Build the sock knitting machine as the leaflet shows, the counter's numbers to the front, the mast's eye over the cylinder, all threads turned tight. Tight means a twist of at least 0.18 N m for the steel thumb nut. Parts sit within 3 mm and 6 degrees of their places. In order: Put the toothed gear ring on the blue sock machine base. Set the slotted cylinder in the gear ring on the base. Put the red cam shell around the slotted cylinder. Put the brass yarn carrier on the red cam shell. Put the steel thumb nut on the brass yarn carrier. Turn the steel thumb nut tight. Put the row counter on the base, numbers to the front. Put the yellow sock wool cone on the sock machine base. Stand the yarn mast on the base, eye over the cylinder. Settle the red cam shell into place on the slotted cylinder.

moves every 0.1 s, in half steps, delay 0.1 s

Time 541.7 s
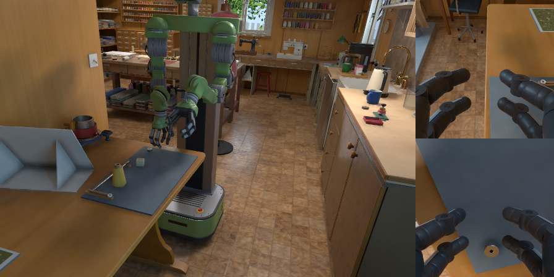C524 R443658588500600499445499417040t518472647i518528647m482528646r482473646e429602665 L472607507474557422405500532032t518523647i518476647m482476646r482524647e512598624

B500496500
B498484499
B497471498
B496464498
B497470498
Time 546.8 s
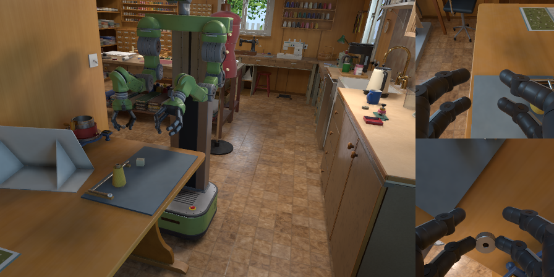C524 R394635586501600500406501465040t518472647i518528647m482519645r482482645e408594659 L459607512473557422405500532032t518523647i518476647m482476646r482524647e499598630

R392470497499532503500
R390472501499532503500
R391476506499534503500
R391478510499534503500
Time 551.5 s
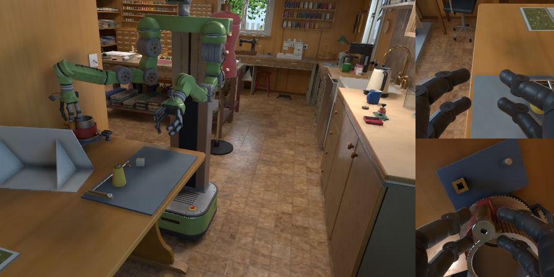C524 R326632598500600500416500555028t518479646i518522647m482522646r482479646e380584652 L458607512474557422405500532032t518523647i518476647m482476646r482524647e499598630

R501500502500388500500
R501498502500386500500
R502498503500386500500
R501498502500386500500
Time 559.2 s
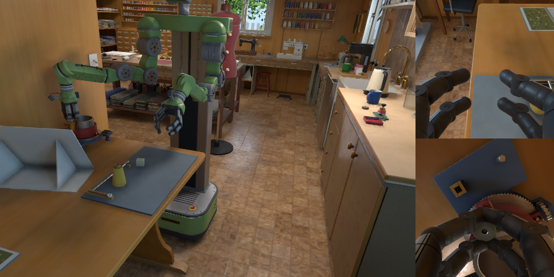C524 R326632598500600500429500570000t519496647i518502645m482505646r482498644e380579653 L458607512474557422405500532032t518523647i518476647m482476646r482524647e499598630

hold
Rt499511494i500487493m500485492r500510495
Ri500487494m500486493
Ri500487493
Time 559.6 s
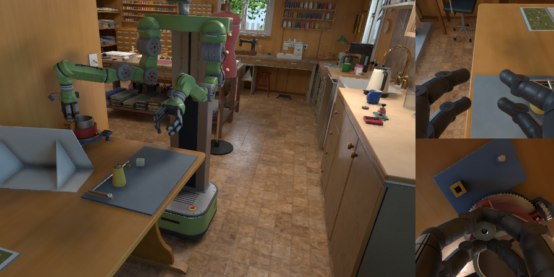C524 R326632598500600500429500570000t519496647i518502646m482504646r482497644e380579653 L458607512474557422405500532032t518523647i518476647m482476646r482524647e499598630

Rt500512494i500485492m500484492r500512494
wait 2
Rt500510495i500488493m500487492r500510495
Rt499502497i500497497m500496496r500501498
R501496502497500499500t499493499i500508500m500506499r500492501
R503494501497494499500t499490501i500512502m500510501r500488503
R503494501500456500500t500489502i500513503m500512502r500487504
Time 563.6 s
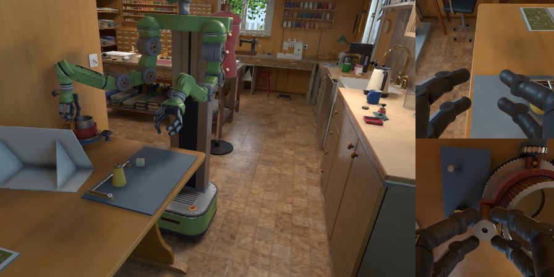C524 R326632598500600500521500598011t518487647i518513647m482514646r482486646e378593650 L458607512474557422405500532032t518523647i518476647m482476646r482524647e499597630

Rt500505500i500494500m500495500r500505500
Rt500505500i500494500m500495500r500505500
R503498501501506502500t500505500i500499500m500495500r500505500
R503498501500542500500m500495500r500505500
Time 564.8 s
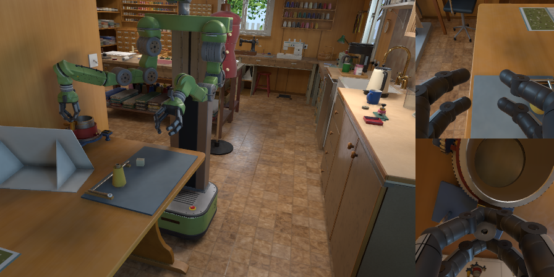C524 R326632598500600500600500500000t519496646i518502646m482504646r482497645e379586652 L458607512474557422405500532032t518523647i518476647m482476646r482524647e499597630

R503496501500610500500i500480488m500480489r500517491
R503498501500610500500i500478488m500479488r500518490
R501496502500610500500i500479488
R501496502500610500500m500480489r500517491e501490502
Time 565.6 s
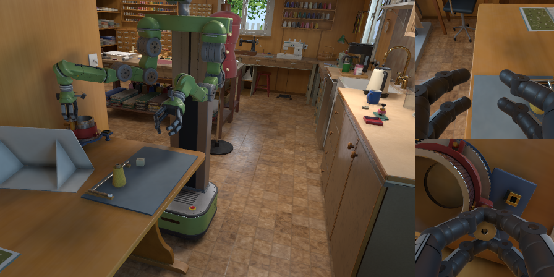C524 R326632598501600500500500400000t519496646i518503646m482504646r482498644e380579652 L458607512474557422405500532032t518523647i518476647m482476646r482524647e499597630

R501496502500610500500i500479487m500479488r500517490
R501496502500610500500t499516491i500478487r500518490
R503498501500610500500
R503496501498610501500
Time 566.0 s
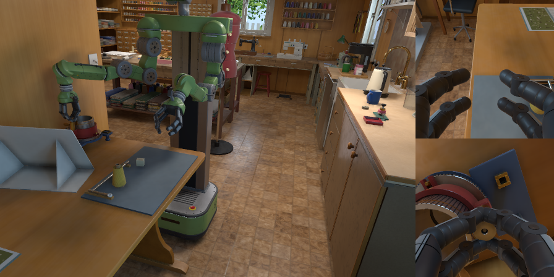C524 R326632598501600500430501429000t519496646i518503646m482505646r482498644e380575653 L458607512474557422405500532032t518523647i518476647m482476646r482524647e499598630

R501496502499610503500
R501496502500610500500
R503498501500610500500
R503498501500610500500i500479488m500478487
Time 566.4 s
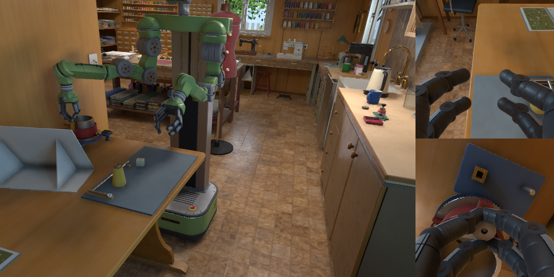C524 R326632598500600500400500499000t519495647i518502646m482505646r482498644e381573653 L458607512474557422405500532032t518523647i518476647m482476646r482524647e499598630

R503496501500610500500
R503496501500610500500
R501496502500604500500
R501496502500568500500
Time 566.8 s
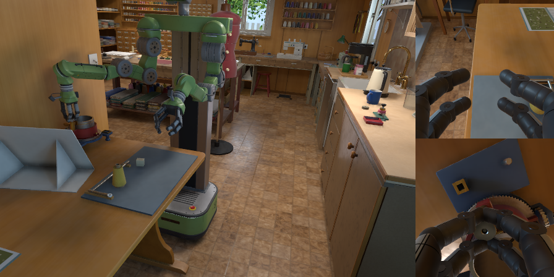C524 R326632598500600500428500569000t519495646i518502646m482505646r482498644e381573653 L458607512474557422405500532032t518523647i518476647m482476646r482524647e499598630

Re498542497
Re499542496
Rt500512495i500485492m500484492r500511495e499544496
Rt500513494i500484491m500483491r500512494
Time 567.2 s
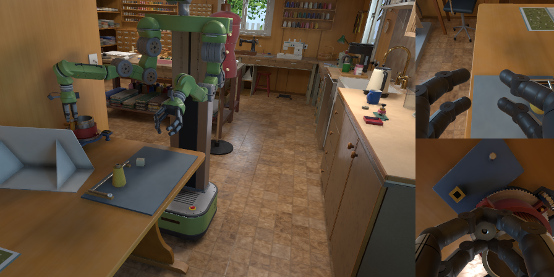C524 R326632598500600500443500582000t519495647i518503646m482505646r482498644e381573653 L458607512474557422405500532032t518523647i518476647m482476646r482524647e499598630

hold
Rt500511494i500486492m500486492r500511494
R503498501t499506496i500492495m500491495r500505497
Rt499497499i500503499m500502499r500496500e502510499
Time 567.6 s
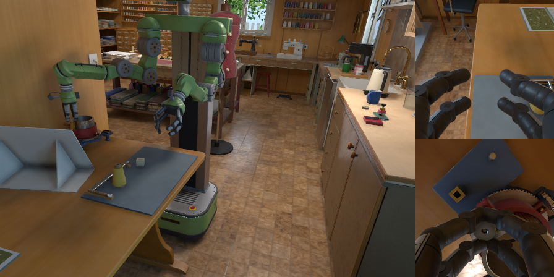C524 R326632598500600500443500582000t519496647i518503646m482505646r482498645e381573653 L458607512474557422405500532032t518523647i518476647m482476646r482524647e499598630

Rt499491500i500511501m500509501r500489502
Rt500489501i500513502m500511502r500486503
Rt500490501i500513502m500512502r500486503
Rt500496500m500506500r500491501
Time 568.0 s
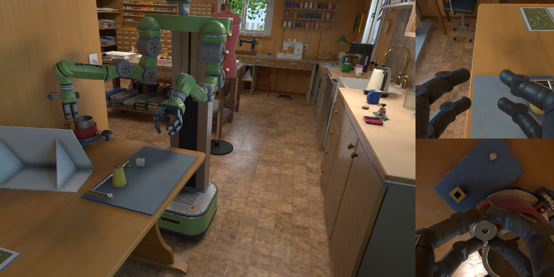C524 R326632598500600500443500582010t518486646i518512647m482513647r482488646e381574653 L458607512474557422405500532032t518523647i518476647m482476646r482524647e499597630

Ri500502500m500501500r500498500
Rt500501500i500499500r500502500
Rt500502500i500498500m500498500e502510499
R501498502501494502500e499520498 Le499498498
R501498502501454502500t500501500
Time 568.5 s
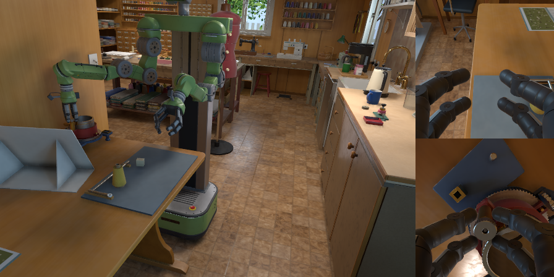C524 R326632598500600500443500582015t518485646i518516647m482515647r482484647e381574653 L458607512474557422405500532032t518523647i518476647m482476646r482524647e499598630

R503500501500412500500
R503498501499388498500
R502500503500384500500
R501498502498384501500
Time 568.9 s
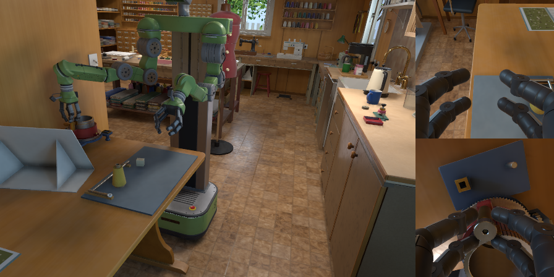C524 R326632598500600500410500544014t518486646i518515647m482515647r482485647e380579652 L458607512474557422405500532032t518523647i518476647m482476646r482524647e499597630

R501498502500384500500
R501498502500384500500
R501498502500382500500
R502498503500382500500
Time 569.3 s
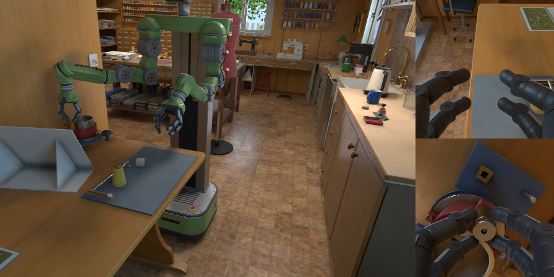C524 R326632598500600500407500464014t518486646i518515647m482515647r482485647e380582652 L458607512474557422405500532032t518523647i518476647m482476646r482524647e499597630

R501498502500384500500
R503498501500384500500
R503498501500384500500
R503498501500384500500
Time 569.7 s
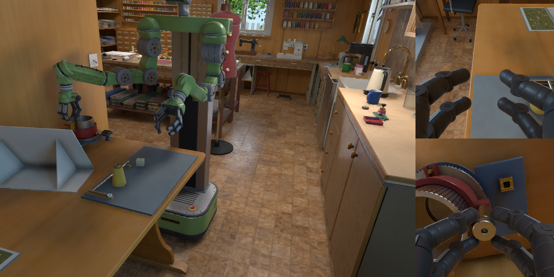C524 R326632598500600500464500407014t518486646i518515647m482515647r482485647e379586652 L458607512474557422405500532032t518523647i518476647m482476646r482524647e499597630

R501498502500384500500
R501498502500384500500
R501498502500382500500
R501498502500382500500e499506498
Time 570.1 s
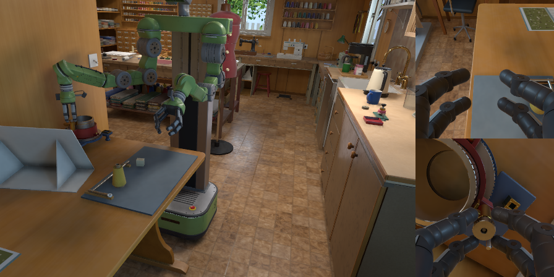C524 R326632598501600500544500410014t518486646i518515647m482515647r482485647e379589651 L458607512474557422405500532032t518523647i518476647m482476646r482524647e499597630

R504498502500384500500
R504498502500384500500e501502497
R503498501500384500500e502502499
R501498502498384501500e501500497
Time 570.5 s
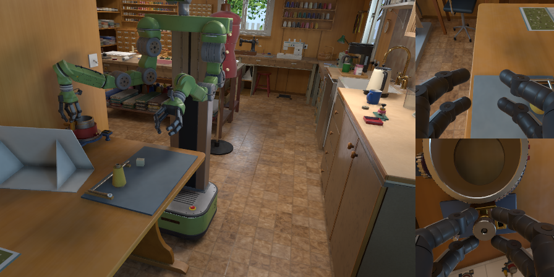C524 R326632598501600501596499472014t518486646i518515647m482515647r482485647e378591650 L458607512474557422405500532032t518523647i518476647m482476646r482524647e499597630

R501500502498382501500e501502497
R501498502500382500500e502500499
R503498501501384502500
R504498502501384502500e502502499 Le499502498
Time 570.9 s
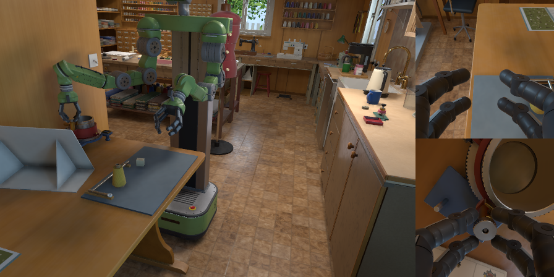C524 R326632598500600500585499552014t518486646i518515647m482515647r482485647e378591650 L458607512474557422405500532032t518523647i518476647m482476646r482524647e499597630

R504498502500390500500
R501498502500428500500
R501498502
hold
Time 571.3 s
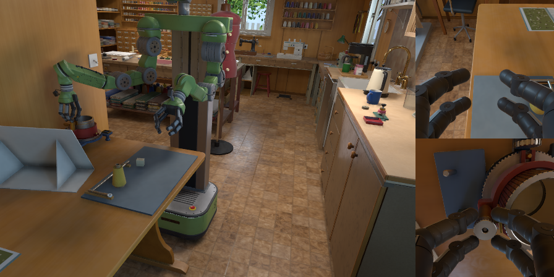C524 R326632598500600501530499595014t518486646i518515647m482515647r482485647e378592650 L458607512473557422405500532032t518523647i518476647m482476646r482524647e499597630

hold
Rt500502500i500496500m500497500r500504500
R501498502497500499500t500505500i500494500m500495500r500506500
Ri500494500m500495500r500506500
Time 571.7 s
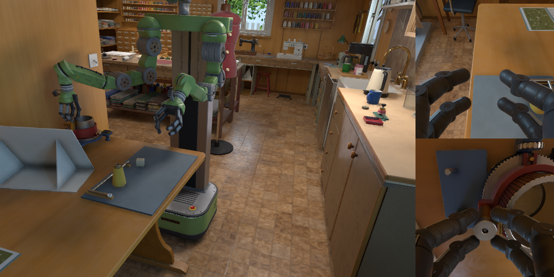C524 R326632598499600501529500596011t518487646i518513647m482513647r482487647e378592650 L458607512474557422405500532032t518523647i518476647m482476646r482524647e499597630

Rt500505500i500494500m500494500r500506500
R503498501t500505500i500494500m500494500r500506500
R503498501500508500500t500505500m500494499
R503498501500542500500t500503498i500494497m500494497r500506497
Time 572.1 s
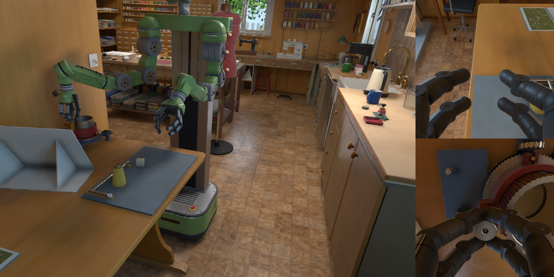C524 R326632598500600500529500596000t518493647i518507648m482508647r482493647e378592651 L458607512474557422405500532032t518523647i518476647m482476646r482524647e499597630

R503498501500582500500t500510495i500484492m500485493r500516492
R503500501500604500500t500515492i500476487m500477488r500523487
R503498501500608500500t500517492i500476487m500475487r500524487
R504498502500610500500t500516492m500476487
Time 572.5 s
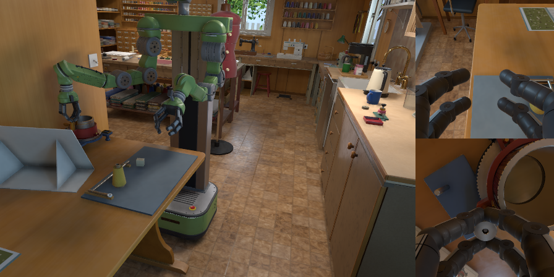C524 R326633598500600500576500565000t518494646i518505646m482506646r482496646e379589651 L458607512474557422405500532032t518523647i518476647m482476646r482524647e499597630

R503498501498610501500
R503498501498610501500
R503496501500608500500
R503496501500608500500
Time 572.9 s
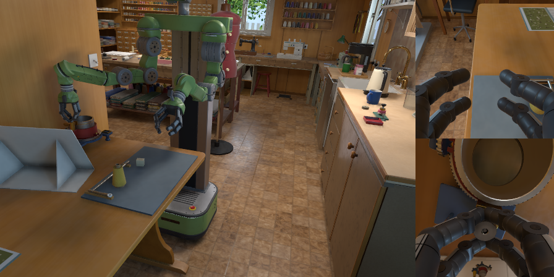C524 R326633598499600500600501493000t519495646i518505647m482506646r482496646e380585652 L458607512474557422405500532032t518523647i518476647m482476646r482524647e499597630

R503498501500608500500
R503498501500610500500
R503496501500610500500e499490498
R503496501500608500500
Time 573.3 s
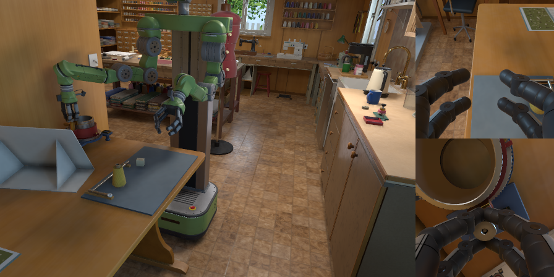C524 R326633598500600501566501425000t519494646i518505647m482506646r482496647e380580652 L458607512474557422405500532032t518523647i518476647m482476646r482524647e499597630

R503498501498608501500e498504497 Le498500497
R503496501498610501500e499500498
R503496501500610500500e497502499
R503496501500608500500e496500498
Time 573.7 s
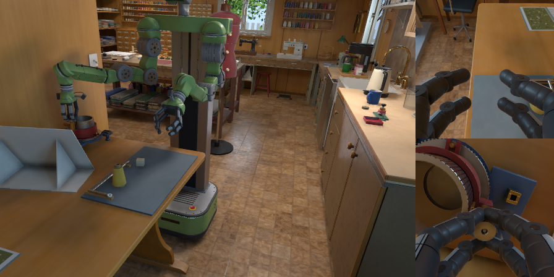C524 R326632598500600501495501400000t519495646i518505647m482506646r482495647e380580652 L458607512474557422405500532032t518523647i518476647m482476646r482524647e499597630

R503498501500608500500e497500499
R503496501498610501500e498502501
R501496502498610501500
R503498501500610500500
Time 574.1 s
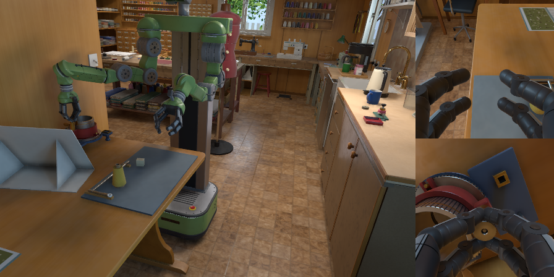C524 R326633598500600501427500432000t519495646i518505647m482506646r482495647e380580652 L458607512474557422405500532032t518523647i518476647m482476646r482524647e499597630

R503496501500610500500
R503496501500610500500
R503496501498608501500
R501496502498608501500
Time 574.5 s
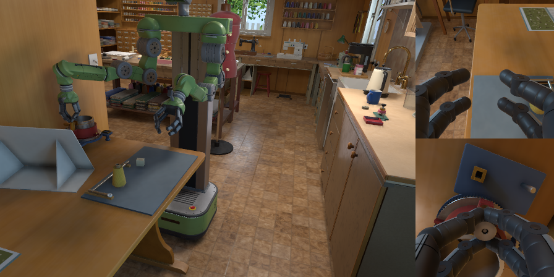C524 R326633598501600501400501503000t519495646i518505647m482506646r482496647e380576652 L458607512474557422405500532032t518523647i518476647m482476646r482524647e499597630

R503496501500610500500
R503496501500610500500
R503498501500602500500
R501496502500566500500
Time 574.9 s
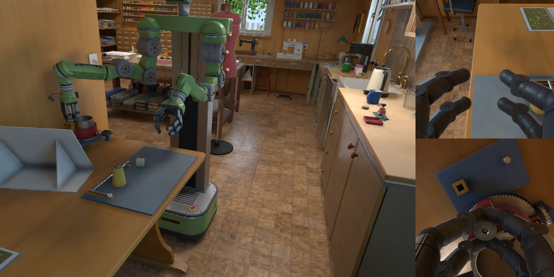C524 R326633598501600500430501572000t519495646i518505647m482506647r482496646e380574653 L458607512474557422405500532032t518523647i518476647m482476646r482524647e499597630

R501496502500526500500
Rt500513493i500479489m500479489r500520489
Rt500511495i500483491m500483491r500517491
hold
Rt500506497i500489494m500489494r500511494
R503498501499500503500t500498499i500501498m500500498r500499498e501512497 Le499498498
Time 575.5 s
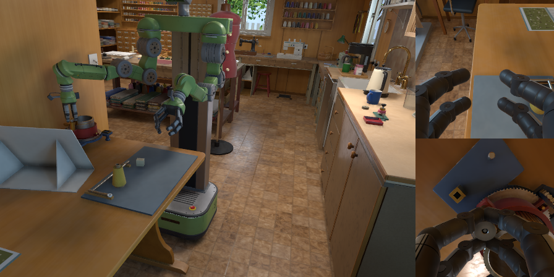C524 R326633598501600500446501584000t519494646i518505647m482506647r482496647e380574653 L458607512474557422405500532032t518523647i518476647m482476646r482524647e499597630

Rt500492500i500508500m500507500r500491500e501516497 Le499496498
R503496501501494502500t500492500i500509500m500508500r500491500
R501496502501458502500t500494501i500509501m500507501r500492501
R501500502500418500500
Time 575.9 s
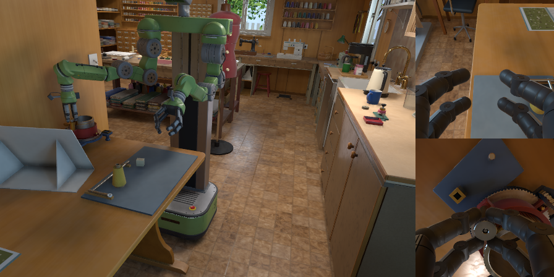C524 R326632598499600500445500583007t519488646i518511646m482511646r482489646e381576653 L458607512474557422405500532032t518523647i518476647m482476646r482524647e499597630

R504502502500396500500i500502500m500501500
R503500501500390500500
R502498503500390500500i500499500
R501498502500390500500
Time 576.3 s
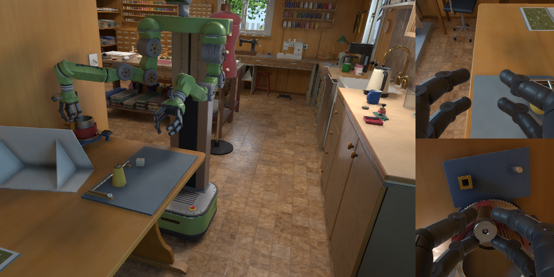C524 R326633598499600500405500532014t519485647i518515647m482514646r482485647e381579653 L458607512474557422405500532032t518523647i518476647m482476646r482524647e499597630

R501498502500392500500
R503498501500390500500
R501498502500390500500
R501500502500390500500
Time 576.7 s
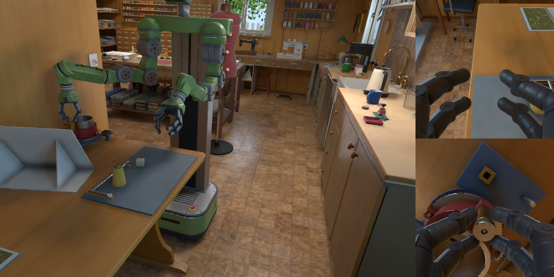C524 R326632597500600499410500457014t519485647i518515647m482514646r482485647e380582652 L458607512474557422405500532032t518523647i518476647m482476646r482524647e499597630

R501498502500392500500
R502498503500392500500
R502498503500390500500
R503498501500390500500
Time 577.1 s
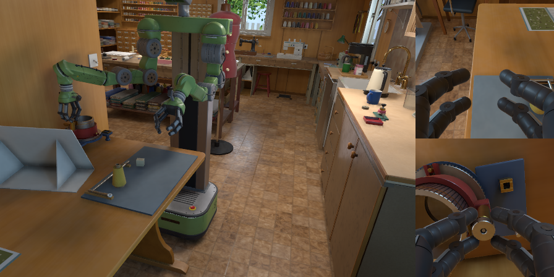C524 R326632598501600499466500406014t519485647i518514647m482514646r482485647e379585652 L458607512474557422405500532032t518523647i518476647m482476646r482524647e499597630

R503498501500392500500
R501498502500392500500
R501498502500392500500
R501498502500390500500
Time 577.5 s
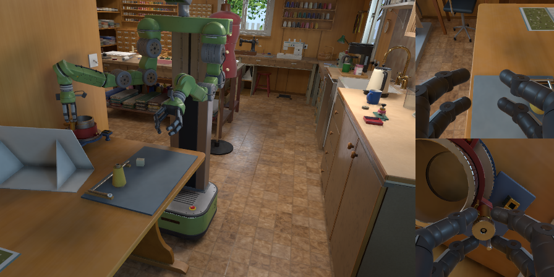C524 R326632598501600500542499409014t519485647i518514647m482514646r482485647e379589651 L458607512474557422405500532032t518523647i518476647m482476646r482524647e499597630

R503498501500390500500e499506496
R503498501500392500500e501498497
R504498502501392502500e502496499
R502500503500390500500e502498499 Le499506496
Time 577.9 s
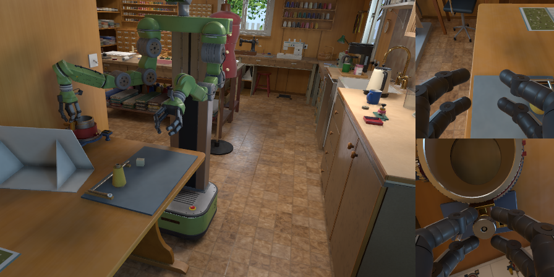C524 R326632597501600501593499464014t519485647i518514647m482514646r482485647e378590650 L458607512474557422405500532032t518523647i518476647m482476646r482524647e499596630

R501498502498390501500
R501498502498390501500e498506497
R503498501500390500500e502502499
R504498502500392500500e502498499
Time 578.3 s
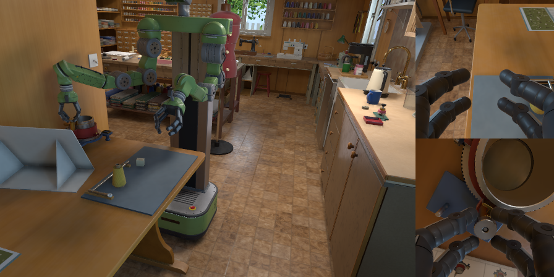C524 R326632598500600501591500541014t519485647i518514647m482514646r482485647e378591650 L458607512473557422405500532032t518523647i518476647m482476646r482524647e499597630

R502498503500392500500
R501498502498398501500
R503498501498434501500
R501498502500474500500
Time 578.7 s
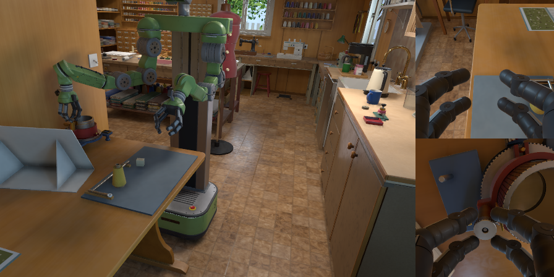C524 R326632598500600500539500592014t519485647i518514647m482514646r482485647e378592650 L458607512474557422405500532032t518523647i518476647m482476646r482524647e499597630

hold
R501498502500500500500
hold
Rt500503500i500497500m500498500r500503500
Rt500505500i500495500m500495500r500505500
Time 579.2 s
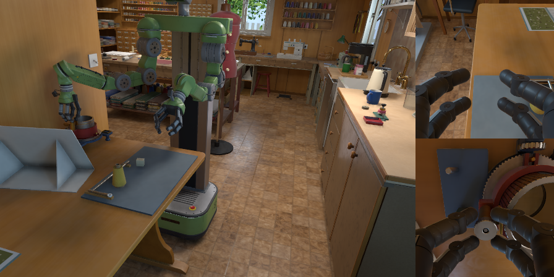C524 R326632598500600500527500596014t519485647i518514647m482514646r482485647e378593650 L458607512474557422405500532032t518523647i518476647m482476646r482524647e499597630

Rt500505500i500495500r500505500
Rt500505500i500495500m500495500r500505500
R504498502t500505500i500495500m500495500r500505500
R504498502498500501500t500505500i500494500m500495500r500505500
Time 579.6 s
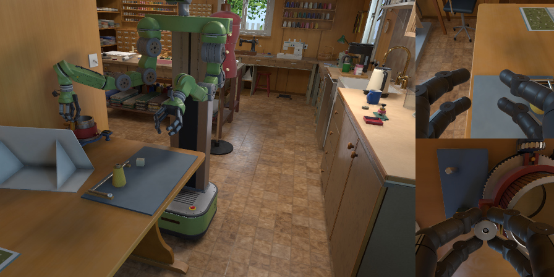C524 R326632598500600500528500596003t519491647i518510647m482510647r482490647e378593650 L458607512474557422405500532032t518523647i518476647m482476646r482524647e499597630

R503500501498506501500t500502499i500497499m500498499r500502499
R503500501500542500500t500507497i500490495m500491496r500509496
R503500501500582500500t500511495i500484492m500485493r500515493
R503498501500604500500t500514493i500481490m500482491r500518491
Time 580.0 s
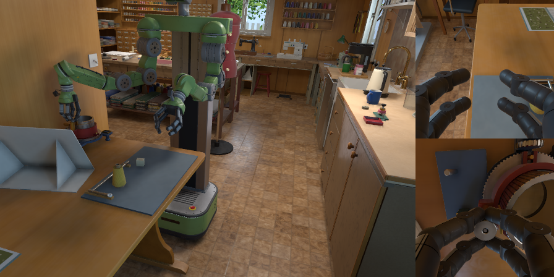C524 R326633598500600500538500593000t519494647i518507647m482507646r482494646e379592650 L458607512474557422405500532032t518523647i518476647m482476646r482524647e499597630

R503498501500610500500t500514493i500479490m500480490r500519490
R504498502500610500500t499515492i500478488m500478489r500521489
R504496502500608500500t499516492i500477488m500477488r500522488
R503498501500608500500i500477487
